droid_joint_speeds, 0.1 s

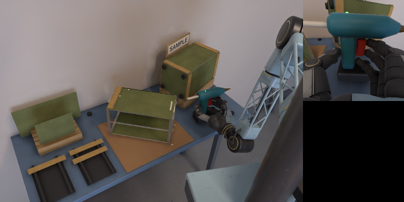R joints 29 73 12 129 147 95 -111, 690 -50 93, 98 17 -9, 17 -98 0, 61, tips 0 -45 176, 30 40 179, 0 39 179, -30 16 178. Torso joints 571. Base. Camera -243 426 986, 74 -16 -65, -19 -98 3

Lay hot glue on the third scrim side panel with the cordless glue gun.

[0.00, 0.01, -0.01, 0.00, -0.01, 0.01, 0.00, 0.49, 0.000, -0.030, -0.005, 0.000, 0.022, 0.000, 0.000, 0.027, -0.005, 0.000, 0.065, 0.000, -0.001, 0.000, 0.000, 0.00]
